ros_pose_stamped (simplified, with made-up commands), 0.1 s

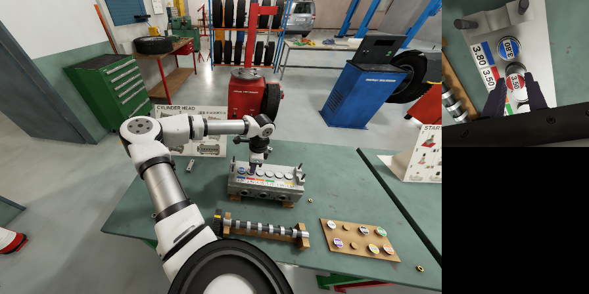R 675 -69 957, 0 1 -100, 100 -3 0, 29. Base. Camera 251 12 1477, 71 10 -69, 14 -99 0
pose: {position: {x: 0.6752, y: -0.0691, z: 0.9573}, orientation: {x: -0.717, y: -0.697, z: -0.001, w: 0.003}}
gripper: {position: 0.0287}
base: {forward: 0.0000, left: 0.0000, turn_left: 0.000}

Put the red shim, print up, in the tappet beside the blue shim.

pose: {position: {x: 0.6768, y: -0.0665, z: 0.9536}, orientation: {x: -0.716, y: -0.698, z: -0.002, w: 0.004}}
gripper: {position: 0.0000}
